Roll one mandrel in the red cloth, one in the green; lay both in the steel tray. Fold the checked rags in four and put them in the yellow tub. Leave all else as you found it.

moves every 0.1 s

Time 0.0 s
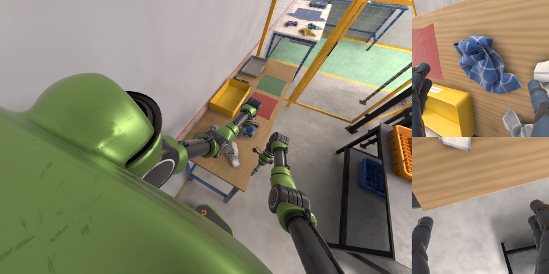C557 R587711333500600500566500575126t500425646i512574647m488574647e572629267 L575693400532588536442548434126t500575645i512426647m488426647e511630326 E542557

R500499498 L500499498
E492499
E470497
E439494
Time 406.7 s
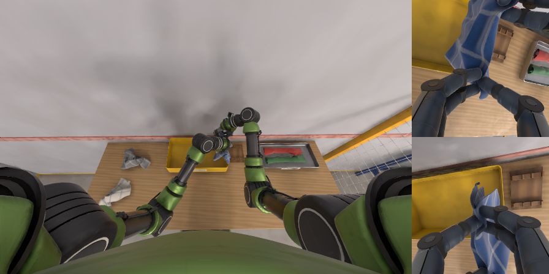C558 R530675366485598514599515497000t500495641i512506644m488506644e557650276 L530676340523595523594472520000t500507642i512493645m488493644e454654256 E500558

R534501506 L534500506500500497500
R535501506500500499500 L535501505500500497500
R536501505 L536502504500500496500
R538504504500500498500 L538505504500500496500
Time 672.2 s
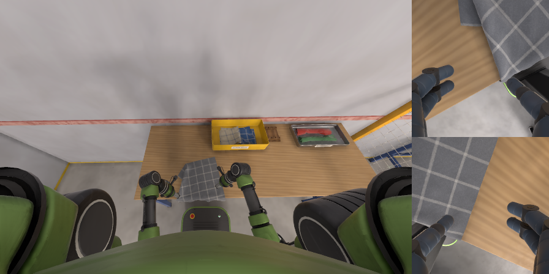C558 R531719310500597523581487558074t500454645i512545646m488545647e563652222 L450719295500598521581513442073t500546645i512456646m488456647e455647210 E500558

R500499544498517504500t500495500i500506500m500506500 L485498524496484497500t500505500i500494500m500494500
R500500544498518503500t500496500i500504500 L487499525497484497500i500496500m500496500
R500503544498518502500t500495500i500505500m500506500 L489502526497483498500t500505500i500495500m500495500
R500508545499519502500 L490506528496482499500t500504500i500496500m500496500
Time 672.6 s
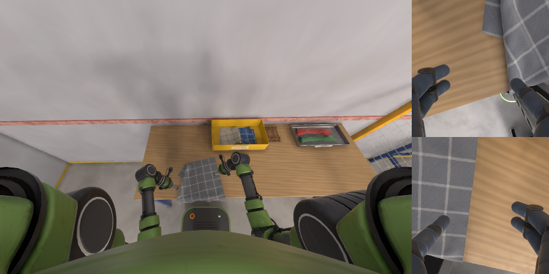C558 R531719323501598520590491542083t500449645i512550647m488550647e559654235 L446719303499599517590508456082t500550646i512451647m488451647e455651219 E500558

R500513546499519502500t500495500i500505500m500505500 L491512530496482500500t500506500i500494500m500494500
R499518547499519502500i500504500 L492517533496482500500
R500520547499519502500t500495500i500505500m500505500 L494520533497482500500t500505500i500495500m500495500
R500522545499518501500 L495521532497483500500
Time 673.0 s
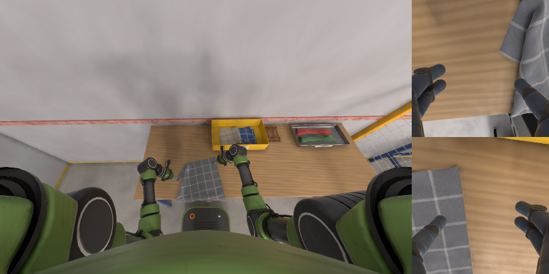C558 R531726342503598517598494518095t500443646i512555647m488556647e557655249 L443725315496599511598506479095t500556646i512445647m488445647e452653230 E500558

R500520539500515501500t500497500i500504500 L496520528497486500500t500504500i500497500m500497500
R499516531500512501500t500498500i500502500 L497516522498489500500t500502500i500498500
R500510520500508501500 L498511514499492500500
R500505510 L499505507
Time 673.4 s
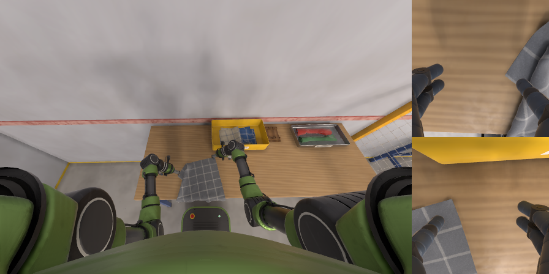C558 R531732352504599515600495504099t500441646i512558647m488557647e556654260 L442731322495600507600505492099t500559646i512443647m488443647e449655238 E500558

R500501503
hold
hold
hold
hold
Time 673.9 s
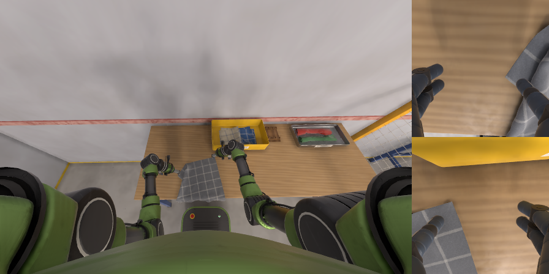C558 R530732353504599516600495504099t500441646i512558647m488557647e556654262 L441731323495600507600506493099t500559646i512443647m488443647e449655239 E500558

hold
hold
L500499498
hold
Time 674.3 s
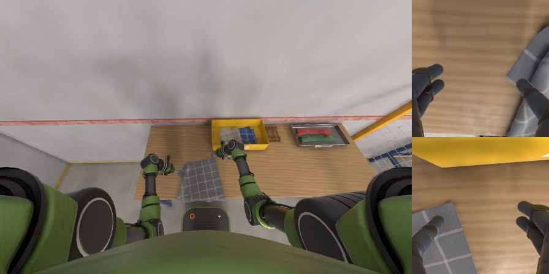C558 R530732353504599516600495504099t500441646i512558647m488557647e556654261 L441731323495600507600506493099t500559646i512443647m488443647e449655239 E500558

hold
hold
R500502499 L501502499
R500504499501500500500 L501505499
R500508499 L501509499
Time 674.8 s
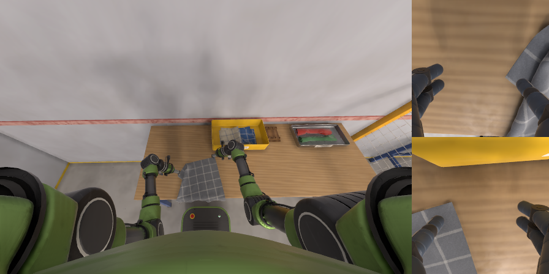C558 R530733353504599516600495504099t500441646i512558647m488557647e556654262 L442732323495600507600506493099t500559646i512443647m488443647e449655239 E500558

R500511499502500500500 L500511499
R500512499502500500500 L500513500
R500512499502500500500 L500513500
R500510499502500500500 L501512499
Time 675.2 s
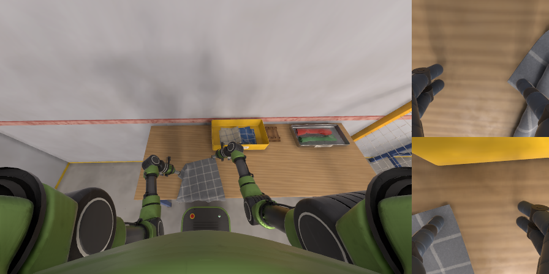C558 R530737353504598518600495503099t500441646i512558647m488557647e556654262 L441736323495600507600505493099t500559646i512443647m488443647e449655240 E500558

R500508499 L501509499
L498505499
L494502500
L490502502500500500500
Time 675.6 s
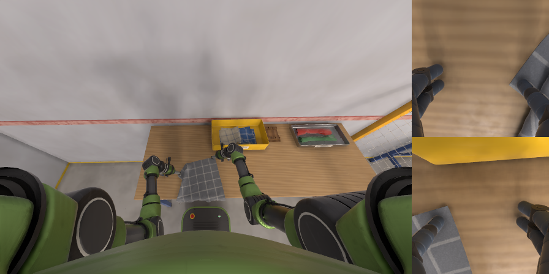C558 R530738353504598519600495503099t500441646i512558647m488557647e556654262 L441738323496600507600505492101t500560645i512443647m488443647e448655242 E500558

L486502504
L484502506
L483501507
L484501508t500497501
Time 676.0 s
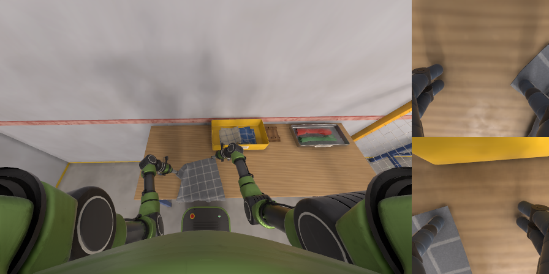C558 R530738353504598519600496503099t500441645i512558647m488557647e556654262 L436738325497600507600504492102t500561645i512443647m488443647e447655245 E500558

R501501499 L486501510t500496501
L487501512
R502501500 L489501514t500496501
R502501500 L490501516t500496501
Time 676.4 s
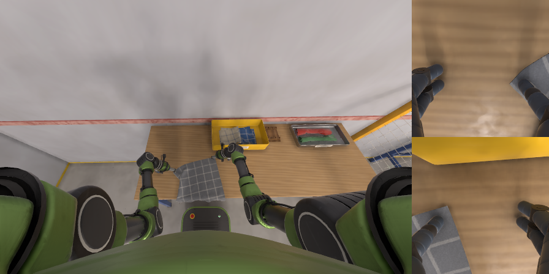C558 R530738353504598519600496503100t500441645i512558647m488557647e556654262 L432738329497600507600504492101t500561645i512443647m488443647e446655250 E500558

R503501501 L491501517t500496501
R503501501 L492501518t500496501
R504501502 L494501519t500496501
R504501502 L497501519
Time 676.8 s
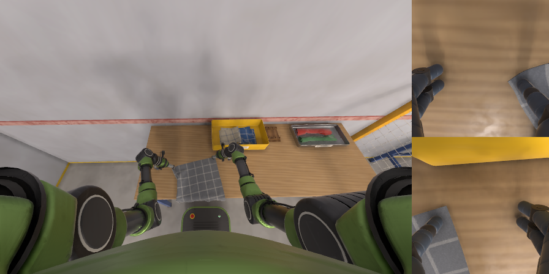C558 R531738354503598519600496504101t500439645i512558647m488557647e556653263 L429738335497600507600504492099t500559646i512443647m488443647e443654257 E500558

R505501503t500502501 L500501518
R507501504t500503501 L502502518
R508501505 L504502518
R509501505 L505502518t500499500
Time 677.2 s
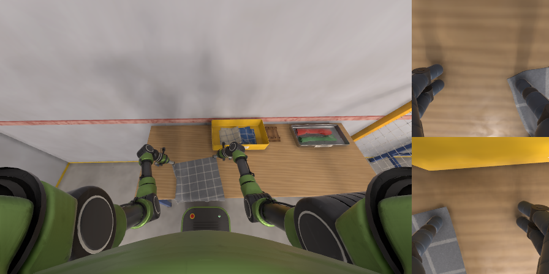C558 R533738355503598519600496504101t500439645i512558647m488557647e556653264 L430738342497600507600504492098t500557646i512443647m488443647e441653263 E500558

R509501505t500504501 L506502518
R510501506 L507502518
R510501506 L507501518t500501500
R510501506t500504500 L507501518
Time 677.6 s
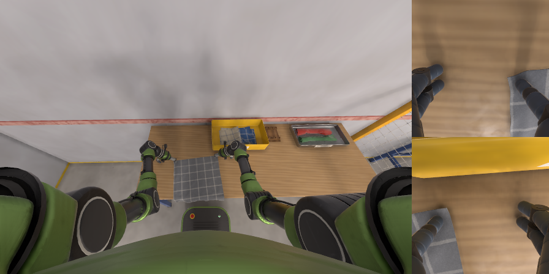C558 R536738357503598519600496504100t500440646i512558647m488557647e557653266 L432738348497600507600504492098t500557646i512443647m488443647e440652268 E500558

R510501506t500504500 L507501518
R510501506t500504500 L508502517t500501500
R510501505 L508501517
R509501505 L508501516
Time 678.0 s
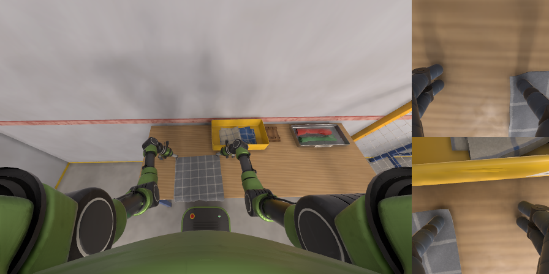C558 R539738359503598519600496504098t500442645i512558647m488557647e557652268 L434738354496600507600504492099t500559645i512443647m488443647e440650274 E500558

R509501505 L508501517
R509501506 L508501517
R510501506t500502501 L508501517
R509501505 L508501516t500500501
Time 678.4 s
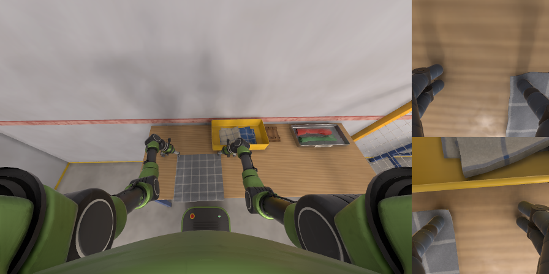C558 R542738361503598519600496504098t500442645i512558647m488557647e558652271 L437738360496600507600504492099t500559645i512443647m488443647e439648280 E500558

R508501504 L508501514
R507501503 L506501511t500500501
R506501503 L505502508
hold
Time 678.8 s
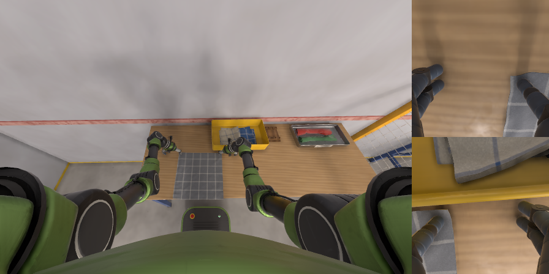C558 R543738363503598519600496504099t500441645i512558647m488557647e558651272 L439738364496600507600504492100t500559646i512443647m488443647e439646285 E500558

hold
Rt500502501
Lt500499500
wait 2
R501493498t500502500 L500494499t500499500
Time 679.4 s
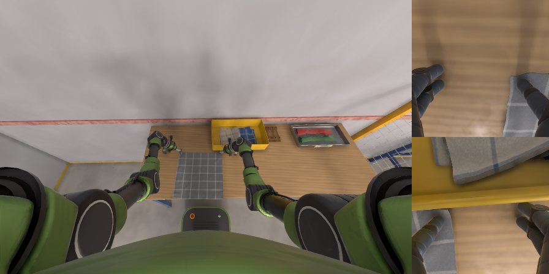C558 R544738363503598519600496504099t500441646i512558647m488557647e558651273 L439738365497600507600504492100t500559646i512443647m488443647e439646286 E500558

R501485496t500503500i500499500m500499500 L500487499t500500499
R500478491t500503500i500496500m500498500 L501481499t500496500i500503500m500502500
R498477483498501500500t500509501i500491501m500492501 L503480498500499501500t500497500
R495480468497501500500t500501500i500499500m500499500 L508483496t500494501i500504500m500504500
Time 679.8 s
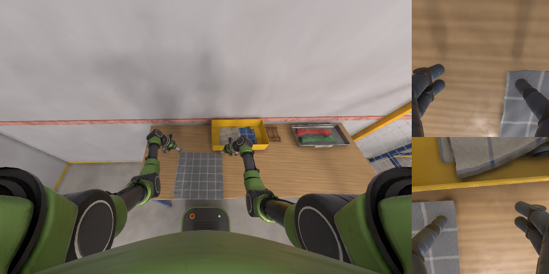C558 R544731359504598518600495503088t500447646i512552647m488553647e558652267 L440733364495600507600505493095t500556646i512445647m488444647e440647281 E500558

R491483455496500500500t500510500i500493500m500493500 L513487495499498500500t500487501i500510501m500510501
R487488444495500500500t500500499i500499499m500499499 L520490495t500499500i500501500m500501500
R484492440495500500500t500504500i500496500m500497500 L525493494499498499500t500491500i500508500m500507500
R481496442495500501500t500514499i500487500m500488500 L530495494499498499500t500502499i500500499m500501499
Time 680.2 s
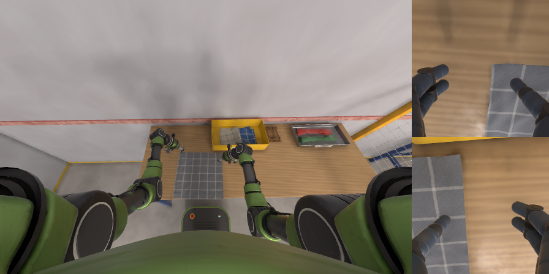C558 R539728341504599513600495503082t500451646i512549647m488550647e558655251 L447729363496600506600505495081t500548646i512451647m488450647e442649279 E500558

R479498446496500501500t500503500i500496500m500496500 L533496494t500495500i500504500m500503500
R476499449496500501500i500499500m500501500 L534497494499498500500t500501500i500501500m500501500
R472500450496501500500t500497500i500501500m500499500 L534498494499498500500t500498500i500503500m500504500
R468501451496501500500i500499500 L534499495500497499500t500495500i500504500m500504500
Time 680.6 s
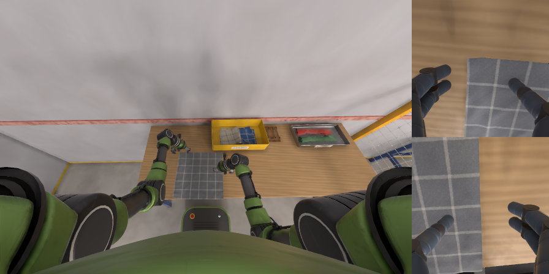C558 R530727323504600508600496503073t500455646i512545647m488546647e559654237 L458729362495600505600505497077t500547646i512453647m488453647e446650276 E500558

R465502452496500501500t500503500i500496500 L535500495t500498500i500503500m500502500
R463502454496500501500t500503500m500496500 L537500495500497499500t500495500i500504500m500504500
R462501457496500501500t500506499i500495499m500496499 L540500496500497499500t500487498i500511499m500511499
R460502460496500501500t500502500i500497500m500498500 L541501497501497499500t500497500i500504500m500505500
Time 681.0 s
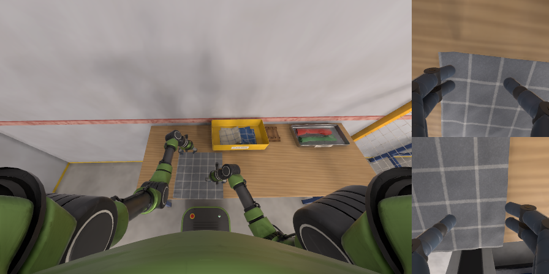C558 R517728308504600503600496503064t500459645i512540646m488541647e564653228 L471729361496600504600504501060t500538645i512461646m488460646e449650275 E500558

R459502464496500501500t500504500i500496500m500497500 L540502497501497499500t500492499i500507500m500507500
R457505468t500513498i500489499m500489499 L538502497t500502500i500500501m500501500
R456507472t500504500i500497500m500495500 L536503497500498499500t500499500
R455510476t500506499i500495499m500495499 L531506498498498499500t500501500i500501500m500501500
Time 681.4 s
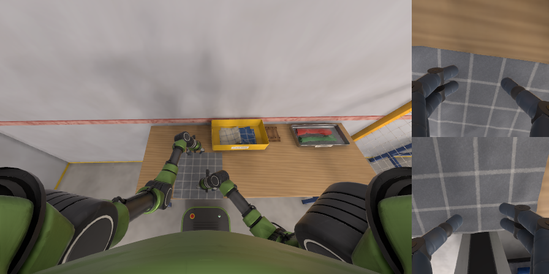C558 R502730297504600501600496503050t500467645i512534646m488534646e569653230 L484730360497600505600503504057t500537645i512462647m488463647e452650275 E500558

R457512480t500496501i500502501m500501500 L526510498497499499500i500501499m500501500
R464511485 L519510499496499499500t500496500i500504499m500503500
R472509490 L514509499497500500500t500500501i500501500m500501500
R483507494t500499500 L508508499t500495500i500503500m500504500
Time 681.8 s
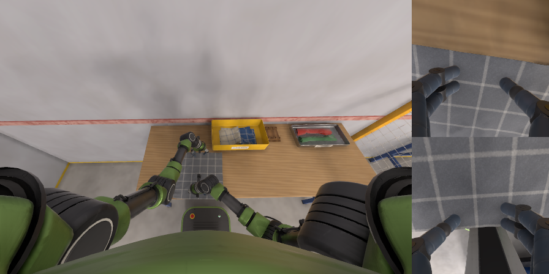C558 R492733292504600501600496503054t500464646i512535647m488535646e568654236 L491733360497600500600503505053t500535645i512465646m488465647e455648279 E500558

R492506497 L504506499t500501500i500500501m500501500
R498507498 L501507498
R500508499 L500508499i500499500m500499500
R500509500 L500509499
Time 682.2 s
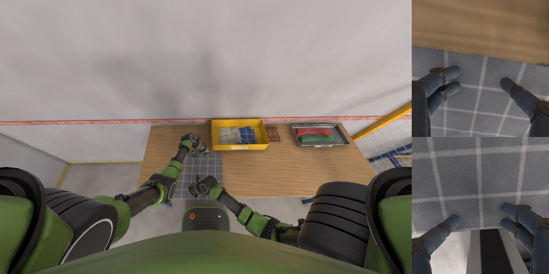C558 R490736291503600500600496503054t500464645i512535647m488535646e567654237 L492736360497600500600503504054t500536645i512465647m488466647e456648281 E500558

R500510500 L500509499
R499509500 L500508499
R499507499 L500506499
hold
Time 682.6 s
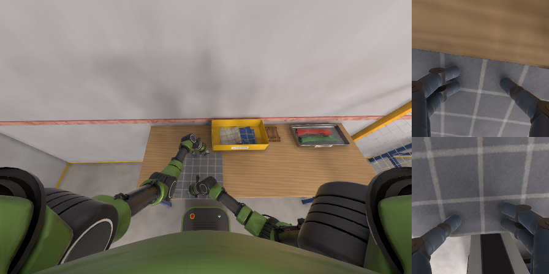C558 R489739292503600501600497503052t500465645i512535647m488535646e567654238 L492739360497600500600503504053t500535645i512465647m488465647e456647283 E500558

R501503499500500500500
Rt500498501 L499503499
Lt500502501
Rt500497501
hold
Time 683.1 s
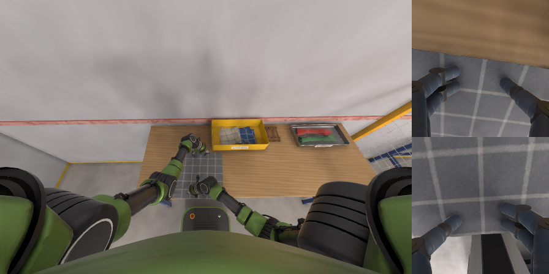C558 R489739292502600500600498503053t500465645i512535647m488535646e567654239 L492739360498600500600502504053t500535645i512465647m488465647e456647283 E500558

Rt500502500i500498499m500498500 Lt500498500i500502500m500502500
R501503499t500506499i500494499m500495500 Lt500493499i500506499m500506499
Rt500511498i500492498m500492499 Lt500499500i500502500m500501500
Ri500492499m500492499 L499503498t500496500i500503500m500503500
Lt500493499i500505499m500505499
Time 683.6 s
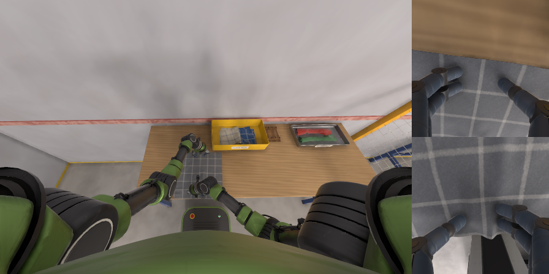C558 R489739292502600500600498503038t500473644i512528645m488529646e566654238 L492739360498600500600502504047t500532645i512468646m488468646e456647283 E500558

R501502498t500503500 Lt500490499i500507499m500507499
Rt500501501 Lm500506499
Rt500499502i500500501m500499501 Lt500496500
Rm500500501 Lm500501500
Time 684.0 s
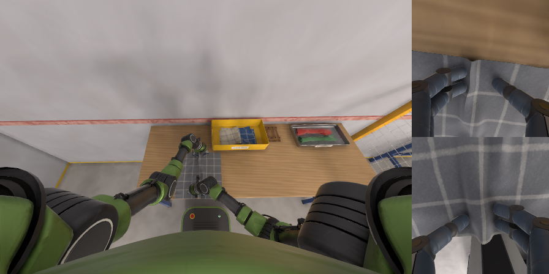C558 R489739292502600500600498503033t500476644i512526646m488526646e567654238 L492739360497600500600503504032t500524644i512474645m488475645e456647283 E500558

Rt500497501i500502501m500501501 Lt500503501i500499501m500499501
Rt500494501i500503500m500502500 Lt500505502i500497501m500497501
Ri500503500m500503500 Lt500506502i500497501m500496501
Rt500493502 Lt500507502i500497501
Rt500493502m500503501 L499503498t500508502
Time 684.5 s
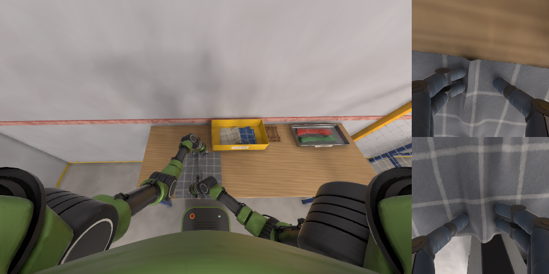C558 R489739292502600501600498503037t500474644i512529646m488528646e567654238 L492739360497600500600503504038t500526645i512472647m488471646e456647283 E500558

Rt500499501i500499500m500499500 Lt500506502i500500501m500501500
Rt500503500i500496500m500496500 Li500501500
Rt500507499i500493499m500493499 Lt500505502
hold
Rt500510497i500492498m500491498 Lt500499500i500503499m500502500
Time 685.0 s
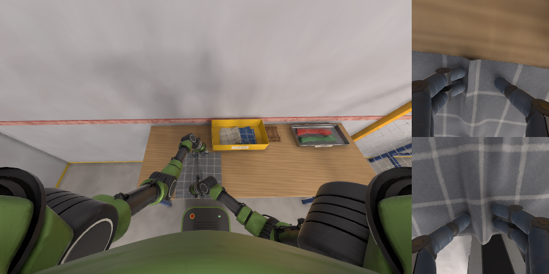C558 R489739292502600501600498503028t500478644i512523646m488524646e567654239 L492739361498600500600502504038t500527645i512472647m488472646e457647284 E500558

Rt500506499i500495499m500494499 Lt500492498i500508498m500507499
Rt500502500i500498500m500497500 Lt500486496i500512497m500511497
Rt500499502 Lt500486496m500510497
Rt500497502i500501501m500501501 Lt500492498i500506499m500506499
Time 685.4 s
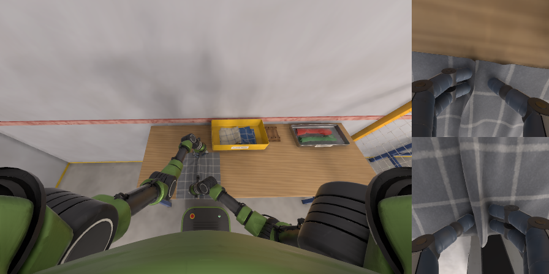C558 R489739292503600500600497503018t500484643i512519645m488519645e566654238 L491739360497600500600503504017t500516642i512482644m488481644e456647283 E500558

Ri500501501 Lt500499501i500502501m500502501
Rm500501501 Lt500503502i500500501m500499501
Ri500501501 Lt500503502i500499501m500499501
Rt500496502m500501501 Lt500504502i500498501m500498501
Rt500495502i500502501m500502501 Lt500506502i500496501m500497501
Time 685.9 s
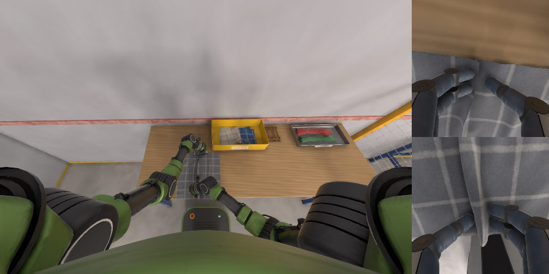C558 R489739292503600500600497503019t500483644i512520646m488519646e567654238 L492739360497600500600503504015t500515643i512484645m488482645e457647283 E500558

Rt500493502i500503501m500504501 Lt500509503i500494502m500495502
Rt500493502 Lt500509503i500494502m500495502
Rt500492502i500503501m500504501 Lt500509502i500494501m500495501
Rt500492502m500504501 Lt500509502i500495501m500495501
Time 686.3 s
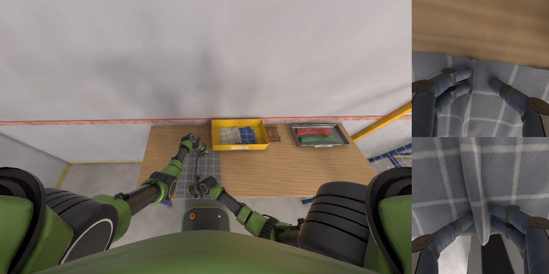C558 R489739292503600501600497503024t500480644i512522646m488522646e567654238 L492739360497600500600503504024t500520644i512479646m488479646e456647283 E500558

Rt500491502i500503500 Lt500509502i500496501
Lt500509502i500497501
Rt500499501i500498500m500499500 Lt500501501i500501500m500502500
Rt500505499i500494499m500495499 Lt500493498i500506498m500507498
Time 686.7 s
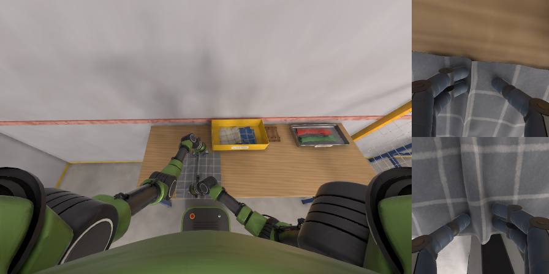C558 R489739292502600501600498503029t500477645i512524647m488523647e567654238 L492739361497600500600503504031t500523645i512476647m488476647e456647284 E500558

Rt500511497i500489498m500491498 Lt500486496i500511497m500512497
Rt500514496i500489497m500489497 Lt500484495i500513496m500513496
Rt500508498i500493498m500493498 Lt500491497i500508498m500508498
Rt500502500i500497500m500497500 Lt500498500i500503500m500503500
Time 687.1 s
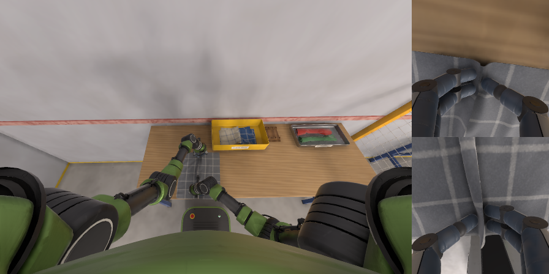C558 R490739292503600500600497503007t500489642i512513644m488514644e567654238 L492739360497600500600503504004t500509640i512488643m488488643e457647283 E500558

Rt500498502i500500501m500500501 Lt500503503i500499502
Rt500496503i500502502m500502502 Lt500504503i500498502m500498502
Ri500502501 Lt500504503i500497502
Rt500495501i500504501m500504501 Lt500506503i500496502m500496502
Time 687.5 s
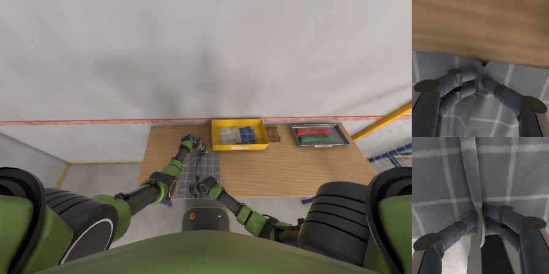C558 R489739292503600500600497503009t500488644i512513645m488514645e567654238 L492739360497600500600503504007t500511643i512487645m488487645e456647283 E500558

Rt500493502i500506502m500505502 Lt500509503i500494502m500494502
Rt500492502m500505502 Lt500509502i500494501m500494501
Rt500492502i500506501m500505501 Lt500510502i500494501m500494501
Rt500493502i500505501m500505501 Lt500509502i500495501m500495501
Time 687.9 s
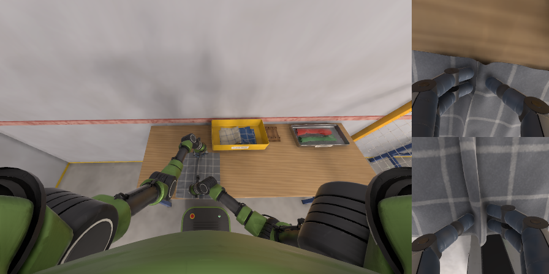C558 R489739292503600500600497503017t500483644i512517646m488517646e567654238 L492739360497600500600503504017t500516644i512482646m488482646e457647283 E500558

R501503499t500496502i500503501m500503501 Lt500505502i500498501m500499501
Rt500497501 Lt500498500i500503499m500504499
Rt500503499i500496499m500497499 Lt500491498i500508498m500509498
Rt500508497i500492498m500493498 Lt500486495i500513496m500512496
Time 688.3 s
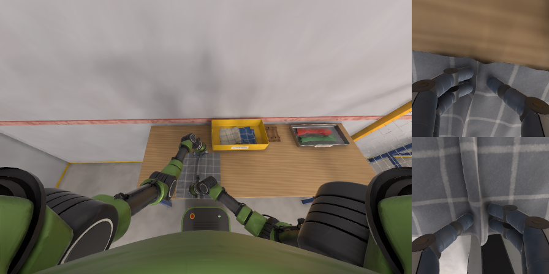C558 R489739292503600500600497503019t500482645i512518646m488518646e566654239 L492739360497600500600503504015t500515644i512483645m488484646e456647284 E500558

Rt500510497i500491498m500492498 L499503498t500489496i500509497
Rt500507498 Lt500496499i500504499m500504499
Rt500505499i500495499m500495499 Lt500500501i500501501
Lt500502502i500499501m500500501
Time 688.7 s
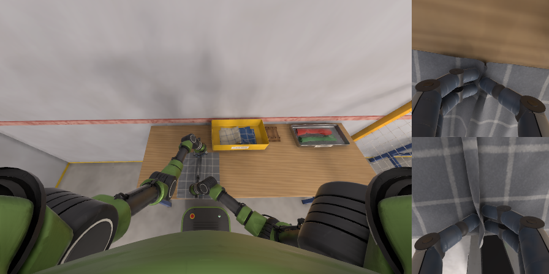C558 R490739292503600500600497503002t500491642i512510644m488511644e567654238 L492739360497600500600503504002t500508642i512490644m488490644e457647283 E500558

Rt500503499i500497499m500496499 Lt500508504i500494503m500495503
Rt500503499i500497499 Lt500502502i500499501m500499501
Rt500505498i500495499m500496499 Lt500496499i500504499m500504499
Rt500511495i500490497m500491497 Lt500488494i500510496m500510496
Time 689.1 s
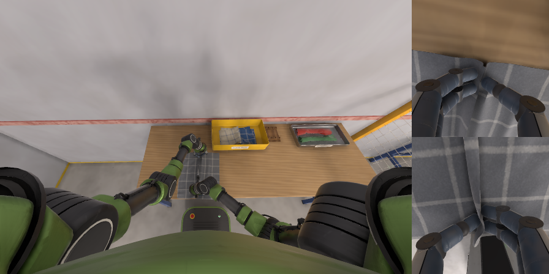C558 R490739292503600500600497503000t500493642i512509644m488508643e566654238 L492739360497600500600503504004t500509643i512489645m488489645e457647283 E500558

Rt500515493i500488495m500488496 Lt500483491i500514494m500514494
Rt500519489i500483492m500484493 Lt500482490i500516493m500516493
Rt500520489i500483492m500484493 Lt500481488i500517492m500517492
Rt500520488i500482492m500484492 Lt500480488i500518492m500518492
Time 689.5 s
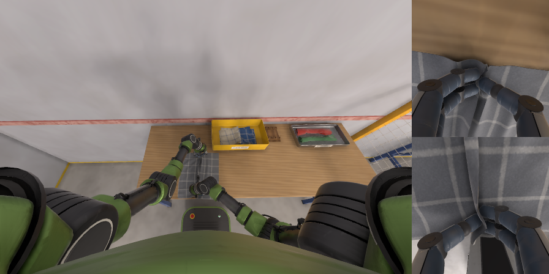C558 R490739292503600500600497503000t500494641i512507644m488507643e567654238 L492739360497600500600503504000t500506642i512491644m488492644e457647283 E500558

Lt500479488
Rt500520488m500483492 Lt500480488m500517492
hold
hold
hold
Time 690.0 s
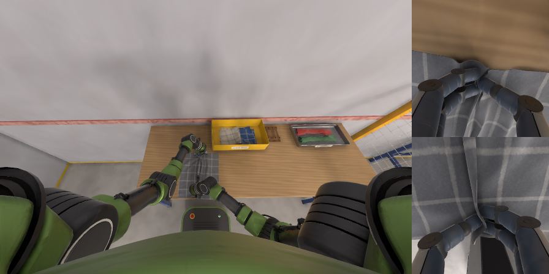C558 R490739292503600500600497503000t500494641i512507644m488506644e566654238 L492739360497600500600503504000t500505641i512492644m488493644e457647283 E500558

R500495499500501502500 L499496499500501498500
R501488499500501503500 L499489499500501497500
R501479499500501503500 L498479499500501497500
R502471500 L497470500500501498500i500518491
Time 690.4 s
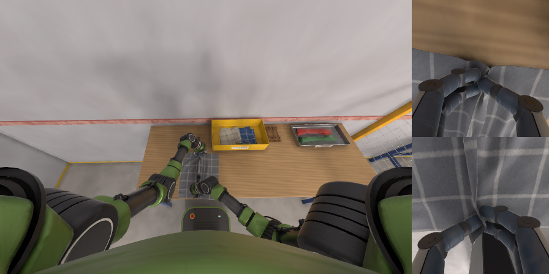C558 R490735291500600500600500502000t500495641i512507644m488506644e568654236 L491735360500600500600500503000t500505641i512492644m488493644e456648281 E500558

R504466500 L496465500
R506463501500499500500 L494463501
R508462503500498499500 L492461503
R510462505501496499500 L490461504500498500500
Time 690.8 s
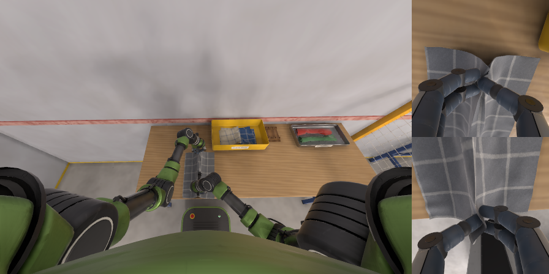C558 R492722293500600500600500503000t500495641i512506644m488506644e570653234 L489722361500600500600500503000t500505641i512492644m488493644e454649277 E500558

R514461508502493498500 L488461506500496499500
R518461511504491498500 L486461507500493498500
R521462514505489497500 L484462509500491497500
R523465516506488496500 L482465509500490497500
